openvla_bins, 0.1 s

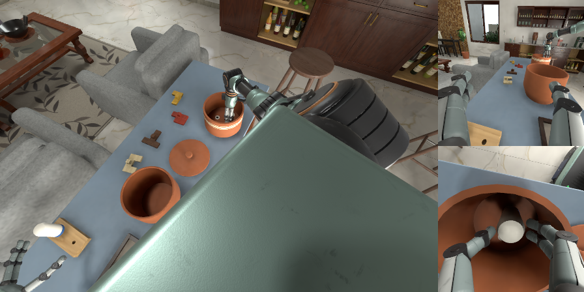R 59 -173 981, 0 47 88, -23 86 -46, 51, tips 0 -35 145, 12 33 146, -12 34 146. L -558 335 579, 28 -80 53, 96 24 -14, 126, tips 0 75 145, 12 -74 147, -12 -74 147. Base. Camera 915, 0 -47 -88

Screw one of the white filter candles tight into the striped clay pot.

128 128 128 129 118 108 104 128 128 128 128 128 128 128 128 128 128 128 128 128 128 128 255 128 128 128 128 128 128 128 128 128 128 128 128
